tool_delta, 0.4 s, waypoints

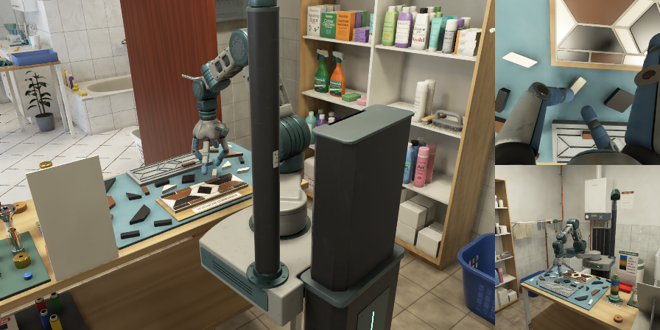R -150 600 1341, -1 100 -3, -100 0 9, 23, tips 0 -21 158, 124 0 139, 0 21 157, -124 0 138. Base. Camera 1510, -1 42 91, 100 3 0

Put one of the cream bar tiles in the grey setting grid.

R503489517501501489499t500500500i499500501m500499500r500500500 B500500500
